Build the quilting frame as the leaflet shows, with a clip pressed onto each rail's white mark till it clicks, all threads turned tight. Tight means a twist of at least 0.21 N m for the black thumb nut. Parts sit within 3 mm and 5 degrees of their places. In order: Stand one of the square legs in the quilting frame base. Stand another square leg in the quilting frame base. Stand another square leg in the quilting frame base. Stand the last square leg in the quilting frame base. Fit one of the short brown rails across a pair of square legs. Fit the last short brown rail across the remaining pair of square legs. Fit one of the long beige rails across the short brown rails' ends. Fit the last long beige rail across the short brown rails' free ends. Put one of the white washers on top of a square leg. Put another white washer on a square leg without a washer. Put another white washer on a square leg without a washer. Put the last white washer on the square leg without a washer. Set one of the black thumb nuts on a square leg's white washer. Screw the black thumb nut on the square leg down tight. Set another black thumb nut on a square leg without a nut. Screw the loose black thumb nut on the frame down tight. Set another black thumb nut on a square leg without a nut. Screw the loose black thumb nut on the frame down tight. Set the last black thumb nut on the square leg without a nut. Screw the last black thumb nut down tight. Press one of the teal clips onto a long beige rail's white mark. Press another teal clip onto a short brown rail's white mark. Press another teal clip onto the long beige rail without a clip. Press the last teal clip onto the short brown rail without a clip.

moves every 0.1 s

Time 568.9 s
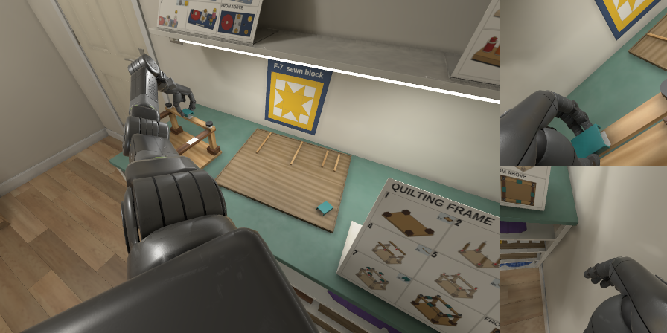C546 R607602178476597492592525529096t515488623i521606624m504606625r487607622l472604602e560559105 L435610438501600500439501421028t515476624i524433625m506433625r490458556l478458551e438576348 E562546

L504498498500501500500
hold
hold
hold
L502502500
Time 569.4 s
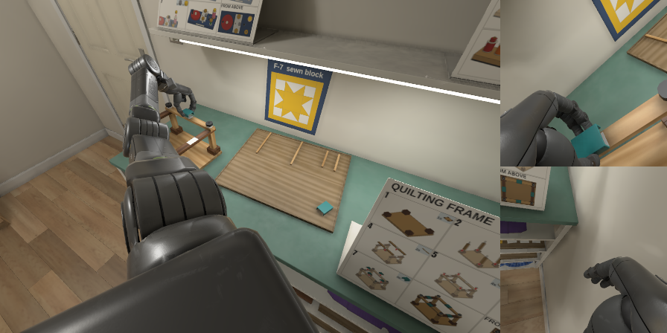C546 R607602178476597492592525529096t515488623i521606624m504606625r487607622l472604602e560559105 L436610437501600500438501421028t515476624i524433625m506433625r490458556l478458551e438576347 E562546

L502506500500499501500
L502508500
L502508500
L502506500
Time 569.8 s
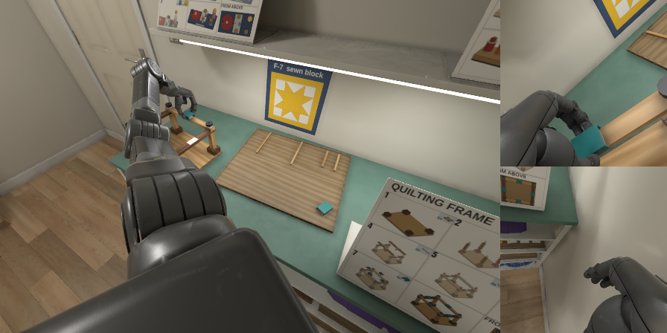C546 R607602178476597492592525529096t515488623i521606624m504606625r487607622l472604602e560559105 L436613437500600500439500421028t515476624i524433625m506433625r490458556l478458551e438577347 E562546

L501504499
L501501500
hold
hold
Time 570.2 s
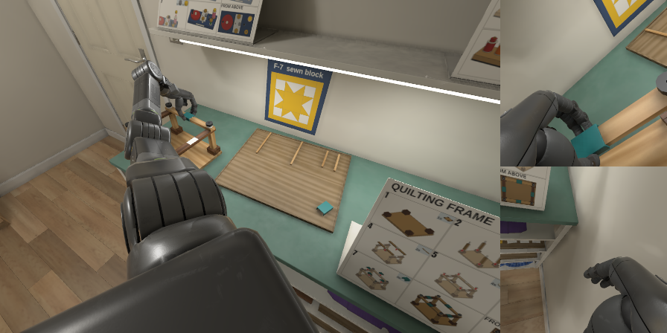C546 R607602178476597492592525529096t515488623i521606624m504606625r487607622l472604602e560559105 L436615437500600500439500421028t515476624i524433625m506433625r490458556l478458551e438578347 E562546

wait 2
L502500499t503482496i499509498m499509497r500499500
L502502499501500501500t504472491i499513496m499513494
L501505499501499501500t504470490i499514496m499514494
L501506500501499501500t503469490i498515496m500515494
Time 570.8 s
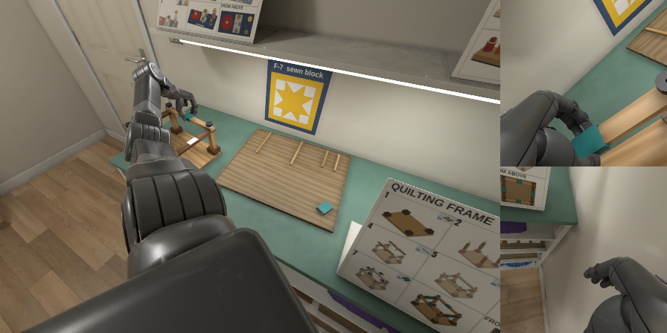C546 R607602178476597492592525529096t515488623i521606624m504606625r487607622l472604602e560559105 L436615438499600501439501420027t516476624i524434625m506434625r490457556l478458551e438579346 E562546

L501509500
L501512500t503469489
L501514500
L500517499
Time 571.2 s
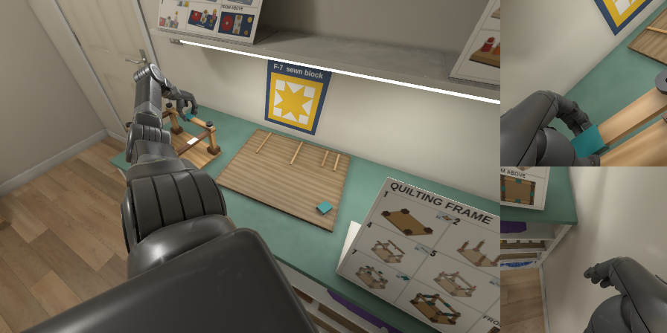C546 R607603179476597493592525529096t515488623i521606624m504606625r487607622l472604602e560559106 L436616439499600503440501420027t515476624i524434625m506434625r490457556l478458551e438580347 E562546

L500519500
L500519500
L500519499
L500519499
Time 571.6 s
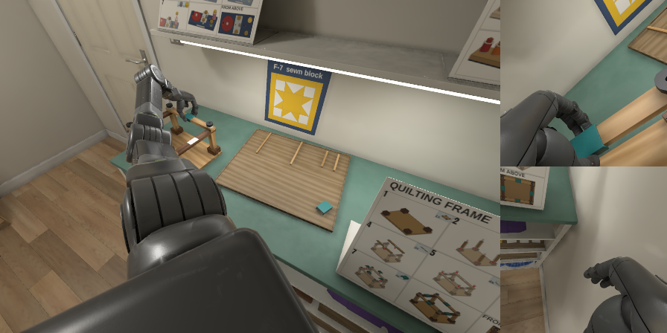C546 R607603179476597493592525529096t515488623i521606624m504606625r487607622l472604602e560559107 L437616439499600503440502420026t515476624i523435625m506435624r490457556l478458551e438580348 E562546

hold
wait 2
L500513499
L500508499
L500503499
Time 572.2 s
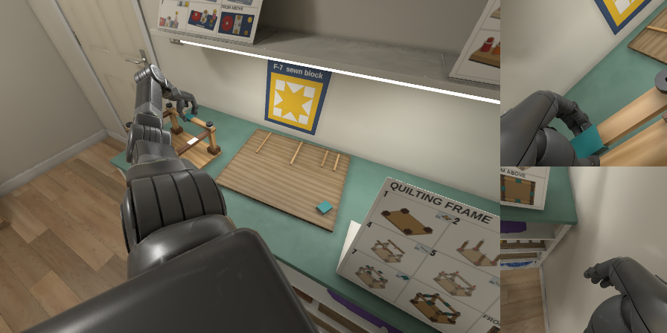C546 R607603179476597493592526529096t515488623i521606624m504606625r487607622l472604602e560559107 L437616439499600503440502420027t515477624i523435625m506435624r490457556l478458551e438580348 E562546

L500498499
L501495499
L501493499
hold
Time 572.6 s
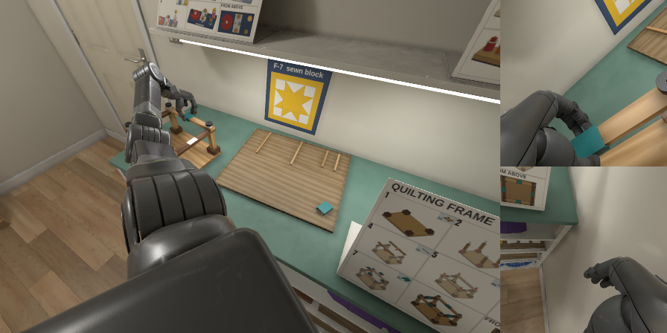C546 R607602178476597492592525529096t515488623i521606624m504606625r487607622l472604602e560559105 L436616437499600501440500420027t515476624i524434625m506434625r490457556l478458551e438580346 E562546

hold
hold
L502496500
L502498500
L502499500
